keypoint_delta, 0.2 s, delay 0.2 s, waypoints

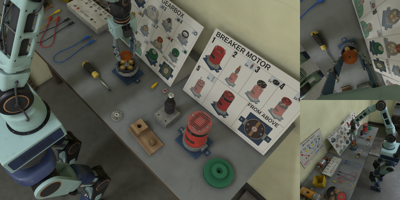R -105 875 815, 0 100 -1, 85 0 52, 56. Base. Camera 1005, 0 84 55, 100 0 0

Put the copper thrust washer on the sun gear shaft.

R500503498509500506493500497 B500500500
